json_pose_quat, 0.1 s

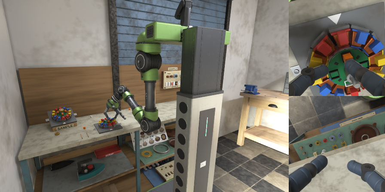R 266 -480 99, 0 1 -100, 24 97 1, 66, tips 0 -21 146, 12 104 128, -12 21 147. L 396 362 77, 6 14 -99, 32 94 15, 63, tips 0 19 145, 12 -104 128, -12 -18 147. Base. Camera -701 689 519, 85 -48 -23, -50 -87 -1
{"right": {"position": [0.266, -0.480, 0.099], "rotation": [0.002, 0.123, 0.992, 0.003], "gripper": 0.066, "thumb": [0.000, -0.021, 0.146], "index": [0.012, 0.104, 0.128], "middle": [-0.012, 0.021, 0.147]}, "left": {"position": [0.396, 0.362, 0.077], "rotation": [0.017, 0.164, 0.983, 0.075], "gripper": 0.063, "thumb": [0.000, 0.019, 0.145], "index": [0.012, -0.104, 0.128], "middle": [-0.012, -0.018, 0.147]}, "base": [0.000, 0.000, 0.000]}

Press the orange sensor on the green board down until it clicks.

{"right": {"rotation": [0.001, 0.123, 0.992, 0.003]}, "left": {"position": [0.394, 0.361, 0.056], "rotation": [0.012, 0.166, 0.984, 0.067], "thumb": [0.000, 0.019, 0.146], "index": [0.012, -0.106, 0.125]}}
